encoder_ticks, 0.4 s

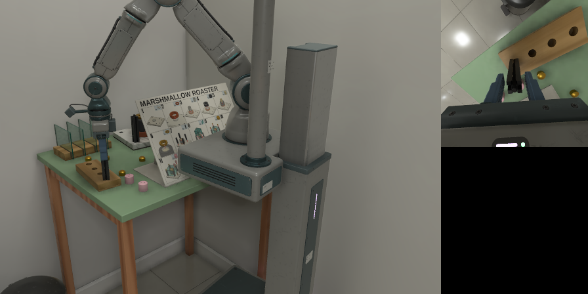R joints -43 35 3 113 -3 33 -5, 386 333 116, 0 0 -100, 80 -60 0, 36. Torso joints 593. Base. Camera -640 1029 617, 57 -73 -37, -78 -62 2
1559,2442,2085,3333,2010,2422,1994,36,593,0,0,2048

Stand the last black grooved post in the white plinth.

1560,2443,2085,3334,2010,2419,1994,0,593,0,0,2048
